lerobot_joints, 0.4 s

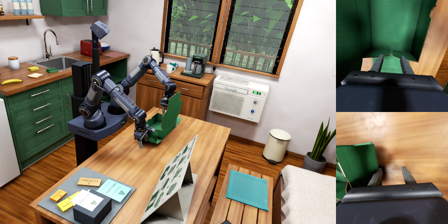R joints -2 33 -12 89 2 55 -8, 516 -239 36, 5 25 -97, -2 -97 -25, 56. L joints 0 36 19 84 -27 67 -64, 519 126 86, 2 -10 -99, -100 2 -2, 48. Torso joints 441. Base. Camera 1083 -1385 899, -31 84 -44, 92 39 10
{"right_j1.pos": -2.1, "right_j2.pos": 32.6, "right_j3.pos": -12.4, "right_j4.pos": 88.9, "right_j5.pos": 1.7, "right_j6.pos": 55.2, "right_j7.pos": -8.4, "right_grip.pos": 51, "left_j1.pos": 0.0, "left_j2.pos": 35.9, "left_j3.pos": 18.9, "left_j4.pos": 83.9, "left_j5.pos": -27.0, "left_j6.pos": 67.3, "left_j7.pos": -63.6, "left_grip.pos": 44, "t1.pos": 441.2, "forward.pos": 0.0, "left.pos": 0.0, "turn_left.pos": 0.0}

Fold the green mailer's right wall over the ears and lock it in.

{"right_j1.pos": 0.1, "right_j2.pos": 31.4, "right_j3.pos": -7.5, "right_j4.pos": 88.1, "right_j5.pos": 9.3, "right_j6.pos": 58.3, "right_j7.pos": -10.7, "right_grip.pos": 54, "left_j1.pos": 0.2, "left_j2.pos": 36.9, "left_j3.pos": 18.4, "left_j4.pos": 85.3, "left_j5.pos": -27.7, "left_j6.pos": 64.7, "left_j7.pos": -62.9, "left_grip.pos": 45, "t1.pos": 439.8, "forward.pos": 0.0, "left.pos": 0.1, "turn_left.pos": 0.0}
